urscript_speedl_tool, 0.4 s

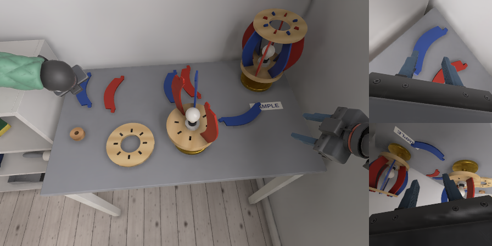R 306 469 264, -31 72 61, -53 41 -75, 49. L -399 596 518, -24 79 56, 78 -18 59, 50. Base. Camera 697, 0 86 51, 100 0 0

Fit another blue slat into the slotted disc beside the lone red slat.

speedl(in_tool([0.000, 0.000, 0.000, 0.00, 0.00, 0.00]), a=5) # right
rq_move(141) # right
speedl(in_tool([-0.020, -0.046, 0.117, 0.07, 0.25, 0.51]), a=5) # left
rq_move(140) # left
set_base([0.000, 0.000, 0.000])
